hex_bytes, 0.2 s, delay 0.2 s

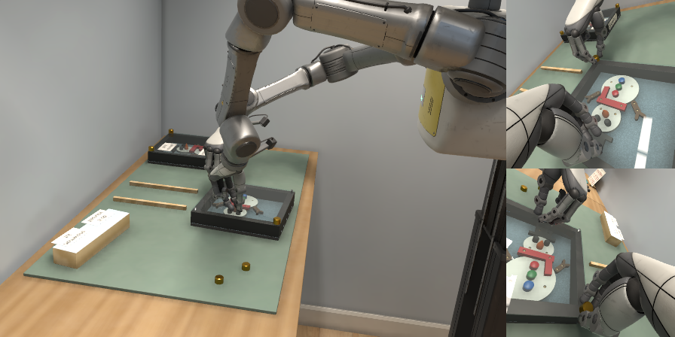R -60 566 1445, 0 100 0, -65 0 -76, 9, tips 16 37 134, 26 63 135, 6 63 135, -11 46 60. L -8 565 1236, 25 97 1, 60 -15 -79, 5, tips 17 -40 135, 26 -61 135, 7 -61 135, -11 -43 71. Base. Camera 635, 2 35 94, 100 -6 0

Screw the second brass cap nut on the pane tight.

7F07FB7C181B80435FE2E7FE7F4804800800800800800800800800800800800800800800800D67800800800800800800800800800800800800800800800
